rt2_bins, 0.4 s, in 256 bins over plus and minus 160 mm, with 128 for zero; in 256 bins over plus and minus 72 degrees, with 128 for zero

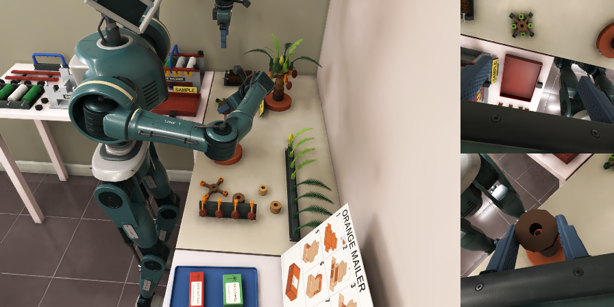R 341 105 1087, -58 40 -71, 57 82 0, 46. L 315 400 1211, 0 0 -100, 0 -100 0, 110. Base. Camera 429 -978 1823, -5 75 -66, 100 7 0

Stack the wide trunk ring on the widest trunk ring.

0 128 128 100 128 128 128 158 128 128 128 128 128 128 0 128 128 128
